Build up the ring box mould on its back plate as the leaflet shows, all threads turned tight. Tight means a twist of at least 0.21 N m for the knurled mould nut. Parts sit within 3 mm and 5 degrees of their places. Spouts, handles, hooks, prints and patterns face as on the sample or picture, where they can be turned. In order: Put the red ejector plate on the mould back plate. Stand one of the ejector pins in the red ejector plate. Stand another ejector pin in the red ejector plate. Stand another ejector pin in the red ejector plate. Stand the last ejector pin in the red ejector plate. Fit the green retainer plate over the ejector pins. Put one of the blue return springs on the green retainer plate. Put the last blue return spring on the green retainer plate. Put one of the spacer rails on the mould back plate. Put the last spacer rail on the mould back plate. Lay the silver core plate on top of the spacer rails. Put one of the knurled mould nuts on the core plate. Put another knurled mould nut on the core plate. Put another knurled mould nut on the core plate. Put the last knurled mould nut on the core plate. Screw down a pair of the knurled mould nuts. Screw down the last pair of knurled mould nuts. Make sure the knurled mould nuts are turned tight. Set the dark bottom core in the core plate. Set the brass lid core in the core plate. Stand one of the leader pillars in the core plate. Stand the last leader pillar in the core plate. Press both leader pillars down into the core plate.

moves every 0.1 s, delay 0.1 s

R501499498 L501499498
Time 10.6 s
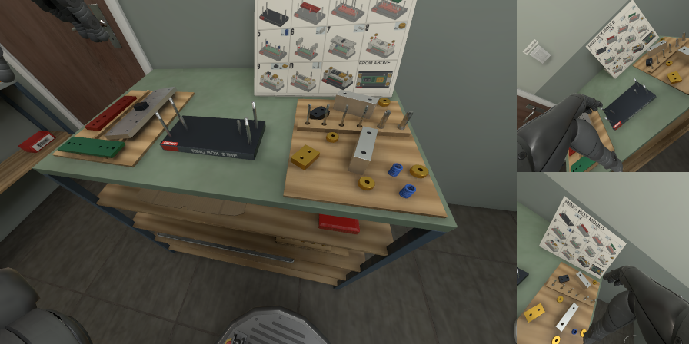C551 R543496323500600500534500594096t515488623i521606624m504606625r487607622l472604602e580488248 L437509314500600500466500406096t515512623i521394624m504394625r487393622l472396602e378519282 E520536

B501504502
B505513509
L499499500 B510526518
B515539527
B518549533
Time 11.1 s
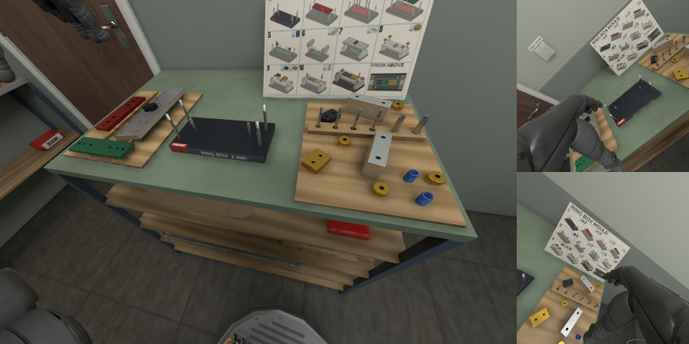C550 R543496324500600500534500594096t515488623i521606624m504606625r487607622l472604602e578488250 L437509314499600500466500406096t515512623i521394624m504394625r487393622l472396602e377519283 E520536

B520555538
B521559541
B520558540
B519554537
B517549533
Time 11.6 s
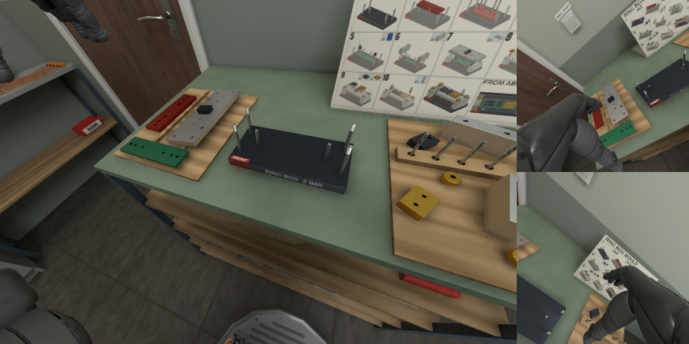C551 R543496323500600499534500594096t515488623i521606624m504606625r487607622l472604602e580487248 L437509313500600500467500406096t515512623i521394624m504394625r487393622l472396602e379519281 E520536

B514539527
B510527519
R503499497 B505513510
hold
hold
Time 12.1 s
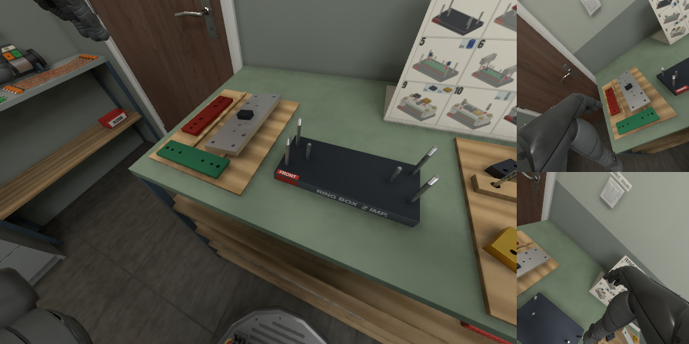C551 R544496323500600499534500594096t515488623i521606624m504606625r487607622l472604602e582487247 L438509313500600500466500406096t515512623i521394624m504394625r487393622l472396602e380518281 E520536

hold
hold
hold
hold
hold
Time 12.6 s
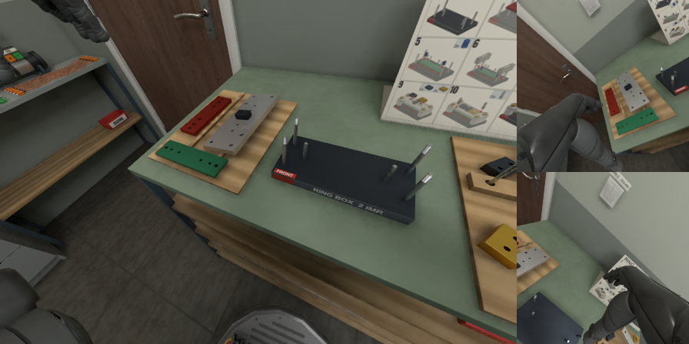C551 R543497323500600499534500594096t515488623i521606624m504606625r487607622l472604602e580488248 L437509314500600499466500406096t515512623i521394624m504394625r487393622l472396602e379519282 E520536

hold
hold
hold
E496499
E476495
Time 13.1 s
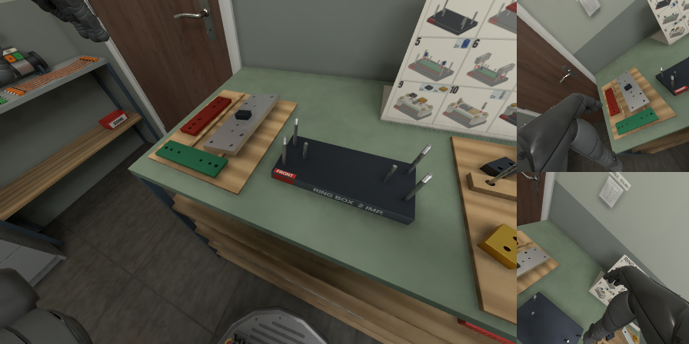C551 R543496323500600500533500594096t515488623i521606624m504606625r487607622l472604602e580488248 L437509313500600500467500406096t515512623i521394624m504394625r487393622l472396602e378519282 E520536

E447488
E420482
E411479
E425482
E453489
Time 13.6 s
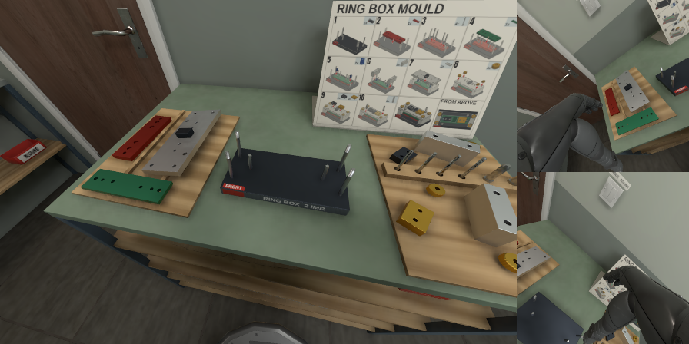C547 R509498332500600500501500600096t515488623i521606624m504606625r487607622l472604602e568489273 L412510287500600500500500400096t515512623i521394624m504394625r487393622l472396602e367520238 E500531

hold
hold
hold
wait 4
R500499499500500501500
R496500498500500504500
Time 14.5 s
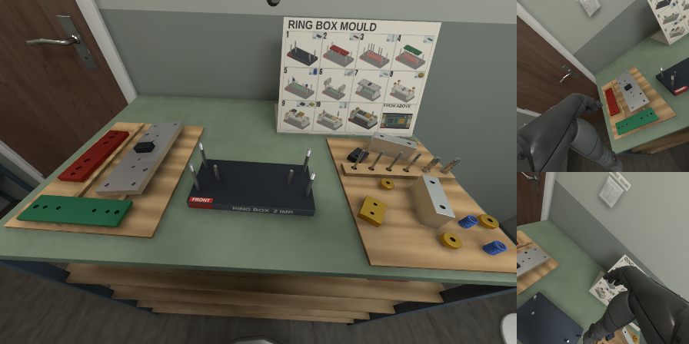C546 R500498332500600500493500600096t515488623i521606624m504606625r487607622l472604602e564489278 L408511281500600500507500400096t515512623i521394624m504394625r487393622l472396602e366521228 E496530

R492501498499500507500e502501500
R488502497498500511500e503500500
R484501495497501514500e504501500
R479501493495502518500e505502501
R475500491493502521500e506502501
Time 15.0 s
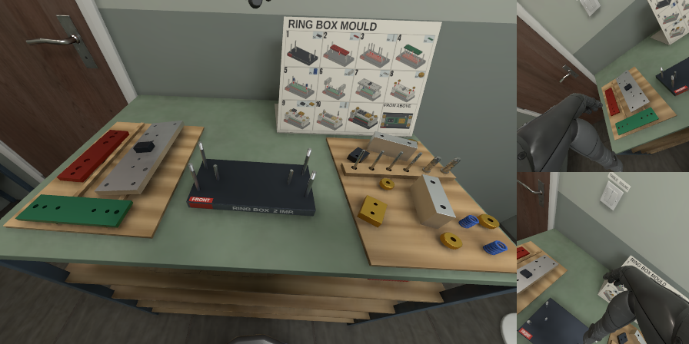C546 R494499330484599497494502600096t515488623i521606624m504606625r487607622l472604602e566490278 L408511280500600500507500400096t515512623i521394624m504394625r487393622l472396602e367521228 E496530

R472499489491503525500e508502501
R470497487488504528500e510503500
R469494484485505531500e510504501
R469489483481506533500e511504500
R470484481476507535500e512504500
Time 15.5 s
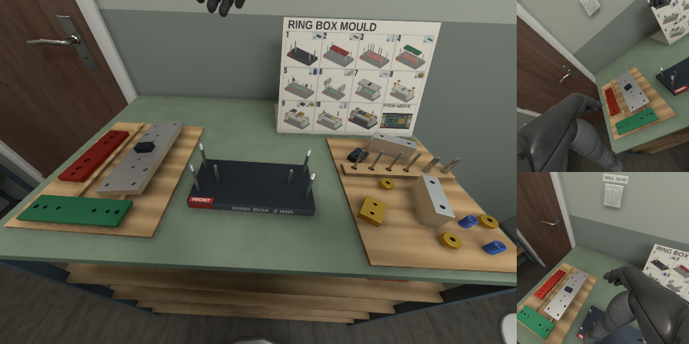C546 R477497324441578481495520598096t515488623i521606624m504606625r487607622l472604602e571491278 L408511280500600500507500400096t515512623i521394624m504394625r487393622l472396602e367521228 E496530

R473479481471509537500e513504500
R477474482466511539500e515505500
R483470487462512539500e515506500
R489466492456512540500e515506500
R497465499452512540500e516507500
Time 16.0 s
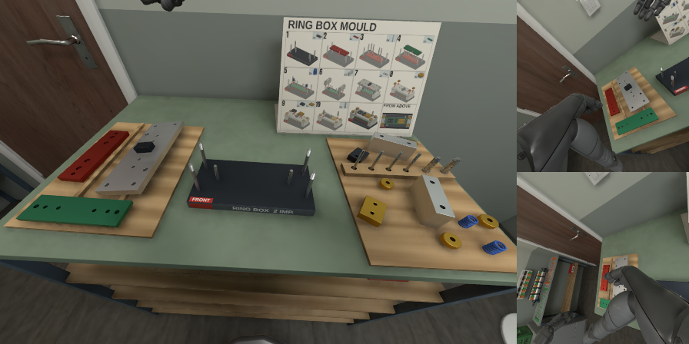C546 R462481316404502472481568570096t515488623i521606624m504606625r487607622l472604602e578493278 L408511281500600500507500400096t515512623i521394624m504394625r487393622l472396602e366521228 E496530

R506463507447513541500e517508500
R516463515444512542500e518510500
R525462521442510544500e518511500
R536464527441508546500e519513501
R546468532441507547500
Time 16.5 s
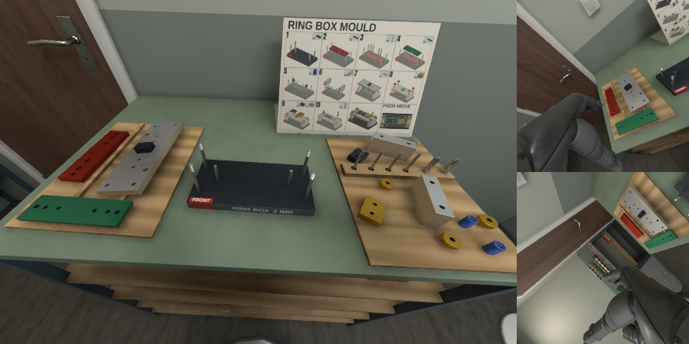C546 R469462324426435519436576509096t515488623i521606624m504606625r487607622l472604602e587498277 L408511281500600500507500400096t515512623i521394624m504394625r487393622l472396602e366521228 E496530

R555476537441507548500
R561488540442507547500
R564504541444508545500
R565519539446510543500
R563532534448512541500
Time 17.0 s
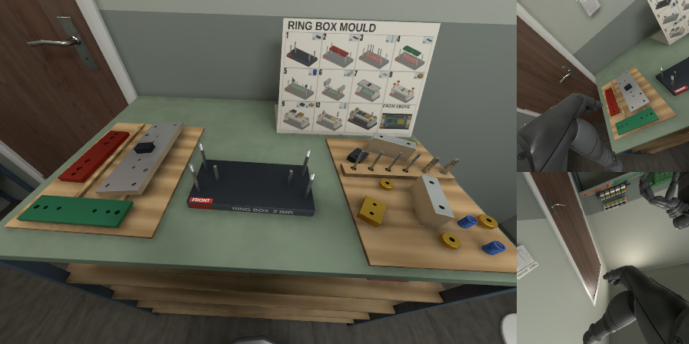C546 R499458347485457589402494481096t515488623i521606624m504606625r487607622l472604602e598505276 L408511281500600500507500400096t515512623i521394624m504394625r487393622l472396602e366521228 E496530

R561541527450513539500
R557549518452514536500
R553553509455515533500
R547556499457517531500
R542555491460517528500
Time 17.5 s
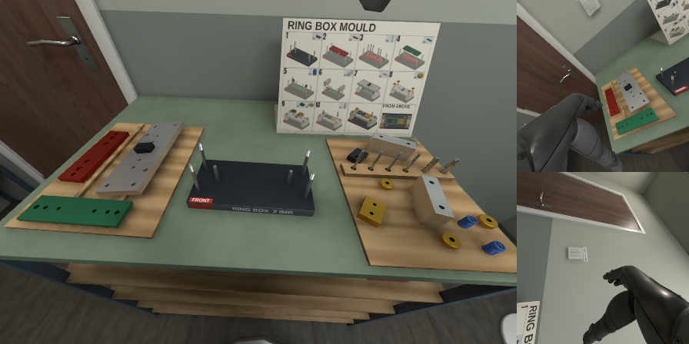C546 R531487357511545588432438540096t515488623i521606624m504606625r487607622l472604602e606512273 L407511281500600500507500400096t515512623i521394624m504394625r487393622l472396602e366521228 E496530

R537554484462517525500
R533549480466517521500
R530545477469518518500
R528539475471518515500
R526533475475517512500e508502491
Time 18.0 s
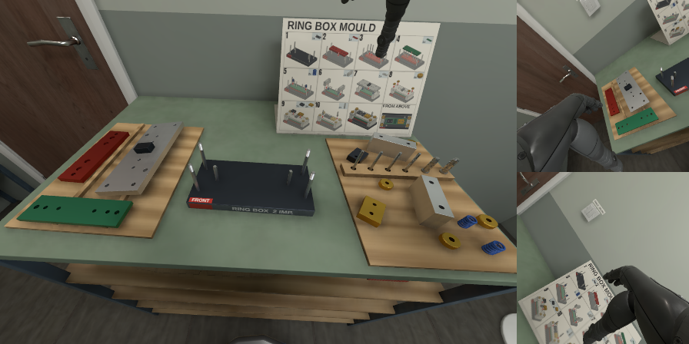C546 R546512347507587550469454584096t515488623i521606624m504606625r487607622l472604602e613517269 L407511281500600500507500400096t515512623i521394624m504394625r487393622l472396602e366521228 E496530

R524528477478516509500
R522524479481515507500
R519518481485513505500
R516514483488512504500
R512510487491509502500
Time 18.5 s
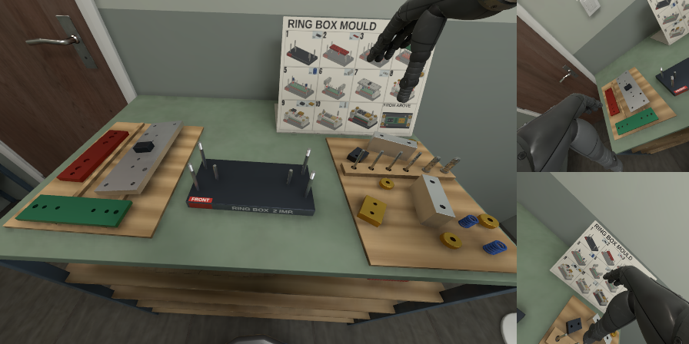C546 R556525335502598517498483598096t515488623i521606624m504606625r487607622l472604602e616518265 L408510280500600500507500400096t515512623i521394624m504394625r487393622l472396602e366521228 E496530

R509507491493506501500
R506504494496504501500
hold
hold
hold
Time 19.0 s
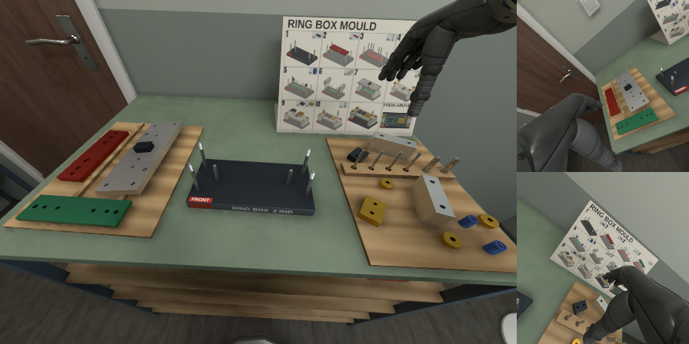C546 R559528332500600509507491599096t515488623i521606624m504606625r487607622l472604602e617519265 L408511281500600500507500400096t515512623i521394624m504394625r487393622l472396602e366521228 E496530

hold
R500499499
R500498498
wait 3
Rm500499500
Ri498500500m500488501r500494501l500499501
Ri496500500m500457488r500467498l502482507
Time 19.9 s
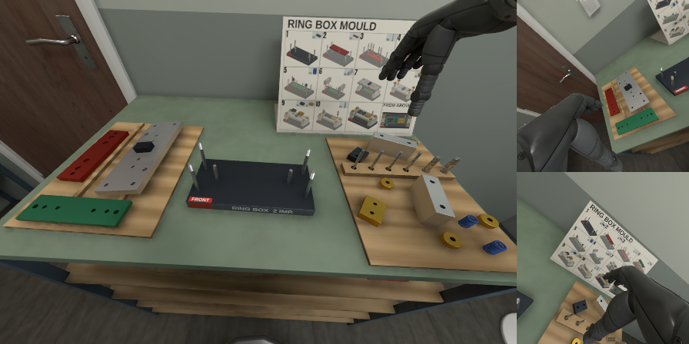C546 R559528331500600509507491599096t515488623i521606624m504606625r487607622l472604602e617518265 L407511280500600500507500400096t515512623i521394624m504394625r487393622l472396602e366521228 E496530

Ri495500500m501442464r502438474l505451500
Rm502456454r502444453l507437474
Ri498500500m502480465r503469452l505456454
Rm501495485l503484459
Rm501498493
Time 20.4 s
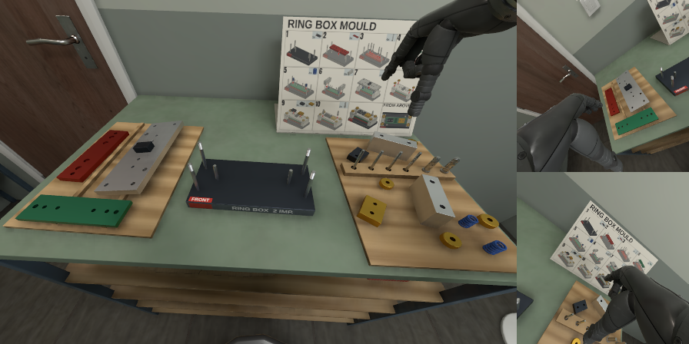C546 R559528331500600509507491599072t515488623i516605624m506544579r490540572l478538567e617518265 L407511280500600500507500400096t515512623i521394624m504394625r487393622l472396602e366521228 E496530

Rm500499495l501500496
R501504499t500505501i500495501r500500496l500500497 L500502502500498500500t500495501i500505501m500505500r500505500l500503502
R501514499499500500500t500510501i500490501l500500498 L499507508500494500500t500490501i500510501m500511500r500511500l500508504
R501528499t500512501i500489501 L497515516500489500500t500489501i500512501m500512500r500512500l500509505
R501541499t500511500i499487496e511517494 L495521523500484500500t500487500i500512500m500512500r500512500l501508504
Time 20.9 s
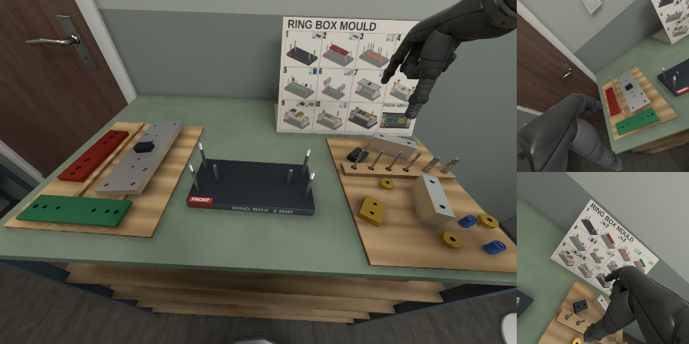C546 R559531331500600508507492599060t515495624i516597625m506543574r490540567l478539560e618521265 L407513283500600500512500401088t515505624i521402626m504401625r488401622l472401605e366522229 E496530

R501550499t500511494i500487488e512520493 L494525528500481500500t500488500i500511500m500512500r500512500l501507503
R500552499t500512487i501486483e511519493 L494526530501480500500t500490501i500504500m500503500r500506500l501506502
R500547499t500512484i501490487 L495527530501480500500t500498500m500501500r500501500l500502501
R500538498t501509487i501490493 L494528530500479500500t500499500i500501500m500501500r500502500l500504501
R500525498t501511493i501490498 L494527530500480500500t501482498i500510500m500507500
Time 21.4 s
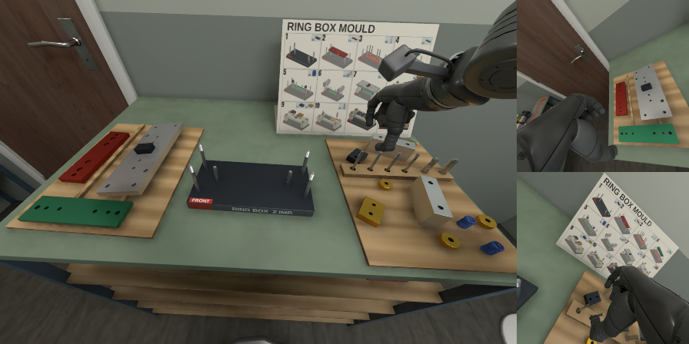C546 R559556332500600508507492599031t516514611i516577608m506543574r490540567l478539560e623531262 L404527298501600500544500410065t515492625i521412626m504411625r488412622l473409609e366524234 E496530

R500511499t501512497i501489500 L494527530500480500500t499500500i500501500m500501500r500501500l500502500
Rt501511499i500495500 L494527529501480500500t500495500i500503500m500503500r500501500l500501500
Rt501506500i500498500 L493527529501479500500t499508500i500497500m500500499
Rt500499499i501496498m500500499r500501498l501500499 L493527530500479501500m500501500e509496520
Rt499495500i500498500m500501500r500501499l501500500 L494527530500480500500e511493520
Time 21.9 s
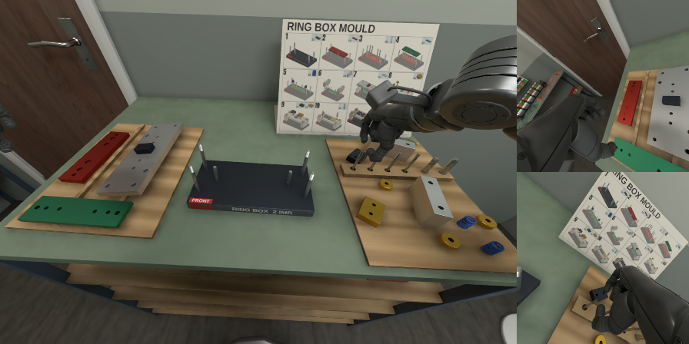C546 R559561332500600508507492599012t517528606i517567608m506543574r490540567l478539560e623532261 L401541313501600500572499431056t515487624i521416626m504416625r488415622l473413609e370524244 E496530

Rt500501500m500500501 L494527530501480500500t500502500e513493522
Rm500500501 L494527530501480500500e514495524
L494527530500479501500e517493526
Rt500506498i501493497m500500499r500500499l500500499 L494526530500479500500e519496529
Rt500501500i500499500m500501500r501500500l500501500 L494526529501480500500e520500530
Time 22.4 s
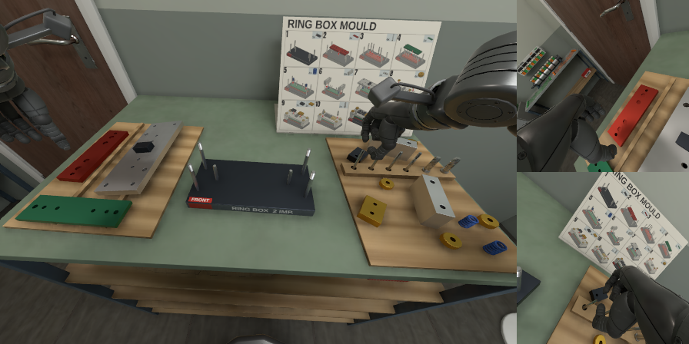C546 R559560331500600508507492599010t517529606i518565608m506543574r490541566l479539560e623532261 L398554328501600500592499461060t515490624i521416626m504416625r488415622l473413609e378520255 E496530

Ri500501500l500500501 L494527529501481500500
Rm500500501r500500501l500500501 L494524526500482500500
L495519522500485500500
L497512514501490501500
R500499498 L499505506
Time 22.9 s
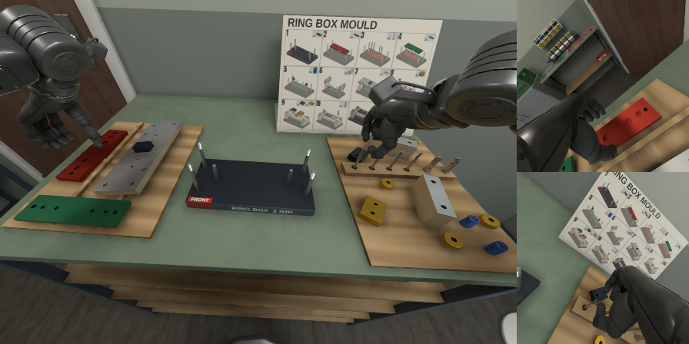C546 R559560331500600508507492599009t517529606i518564607m506543575r490540566l479539560e623532261 L395566341501600500600499490060t515490624i521416626m504416625r488415622l473413609e386522267 E496530

L499500500501499500500
hold
L500499499
hold
L501504499500501501500
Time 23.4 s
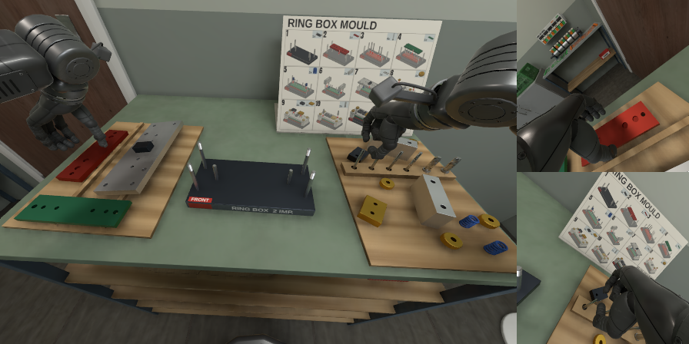C546 R559560331500600508507492599009t517529606i518565607m506543575r490540566l479539560e623532261 L395567343501600501600499492060t515490624i521416626m504416625r488415622l473413609e387523268 E496530

L502510497499502501500
L501512497
L500510498
L500505498
hold
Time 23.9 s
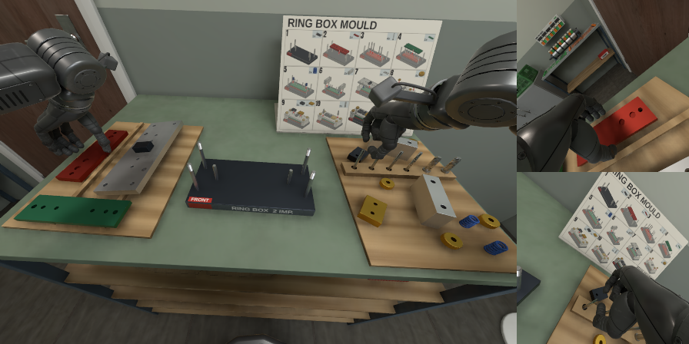C546 R559560331500600508507492599009t517529606i518565607m506543575r490540566l479539560e623532261 L395572342500600500600500491060t515490624i521416626m504416625r488415622l473413609e386525268 E496530

L500499499
Lt500501500
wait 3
L500498498
hold
hold
L500498499
hold
hold
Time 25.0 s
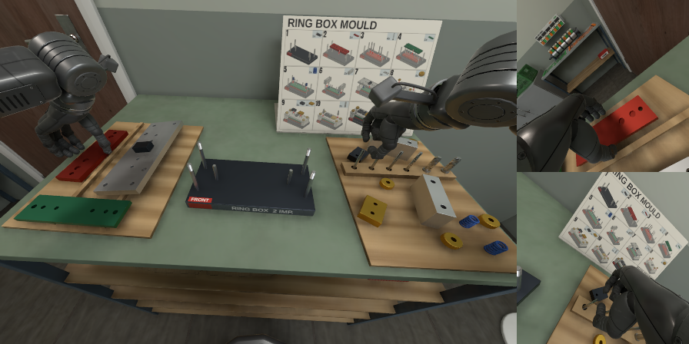C546 R559560331500600508507492599009t517529606i518565607m506543575r490540566l479539560e623532261 L395572342500600500600500491060t515491624i521416626m504416625r488415622l473413609e386525268 E496530

L498501499
L496502499
L496505499
L498505500
L499504499
hold
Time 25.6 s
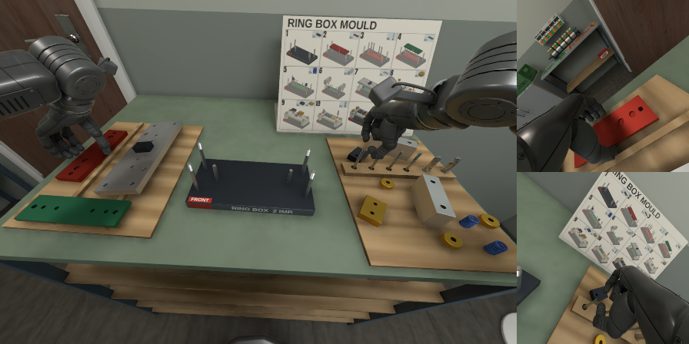C546 R559560331500600508507492599009t517529606i518565607m506543575r490540566l479539560e623532261 L394574342500600500600500491060t515491624i521416626m504416625r488415622l473413609e385526268 E496530

L500500499t500499500
hold
hold
Lt500494500i500505500m500506500r500506500l500505500
Lt500489500i500510500m500511500r500511500l500510500
Lt501500500i500511500m500511500r500511500l500510500
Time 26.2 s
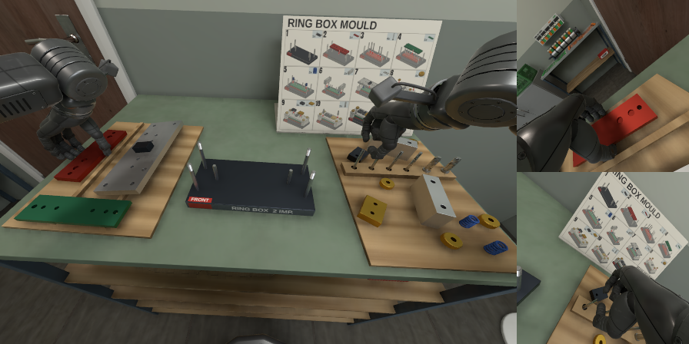C546 R559560331500600508507492599009t517529606i518565607m506543575r490540566l479539560e623532261 L394574342500600500600500491053t515488624i521419626m504421625r488420622l473419610e385526268 E496530

Lt500498500i500499500m500498500r500503500l500502500
Lt501486498i500501499m500499499
Lt501473496i500505499m500500499r500497500
Lt502472494i500511498m500505498r500503499
Lt502472494i500517497m500510498r500506499
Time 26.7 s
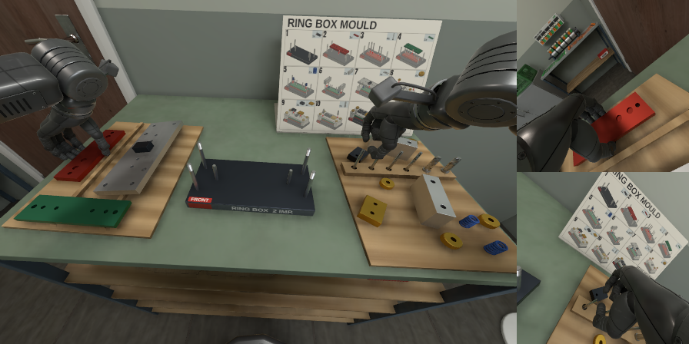C546 R559560331500600508507492599009t517529606i518565607m506543575r490540566l479539560e623532261 L394574342500600500600500490049t516484624i521420625m504420625r487420622l473421610e385526268 E496530

Lt501474494m500512498l500504500
Lm500511498
Lt501473494
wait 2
L500497499
L500494499
L500485499e504491501
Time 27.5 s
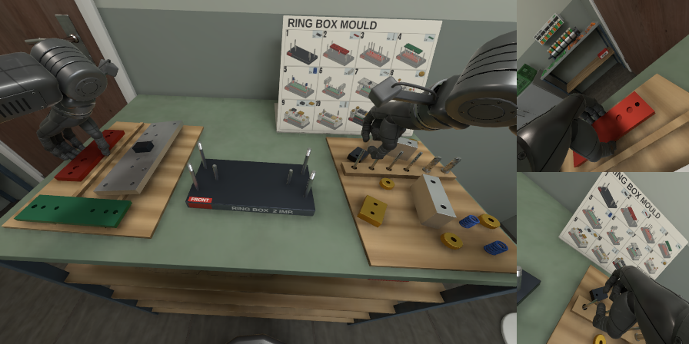C546 R559560331500600508507492599009t517529606i518565607m506543575r490540566l479539560e623532261 L394574342500600500600500491048t516485624i521421625m504422625r487422622l473425610e385526268 E496530

L502475499t499472493m501509498r501505499
L511466496
L521464494500501500500e513476501
L525471494500508501500e511471495
L526481493500516501500e505476491
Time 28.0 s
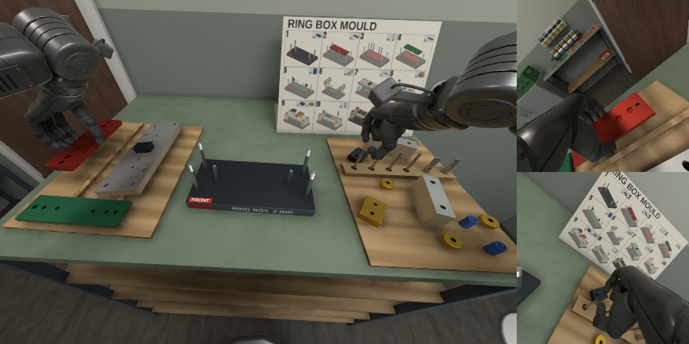C546 R559560331500600508507492599009t517529606i518565607m506543575r490540566l479539560e623532261 L400560341499600500599501487048t516485624i521422625m504422625r488422621l473425610e389516267 E496530

L531489491500521500500e500487492
L539490489500521499500e500492495
L545490489500521499500e504492499
L547490488500521500500e506492501
L547490488500521500500e508492502
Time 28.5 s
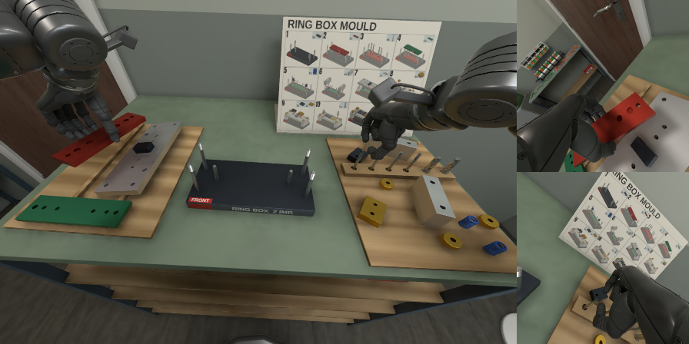C546 R559560331500600508507492599009t517529606i518565607m506543575r490540566l479539560e623532261 L417557337499600500590501456048t516485624i521422625m504422625r488422621l473425610e390511264 E496530

L546489488500520500500e509492503
L546489489500520499500e510492504
L546488489500521499500e511492505
L546489488500521500500e512493506
L546490488500521500500e513493506
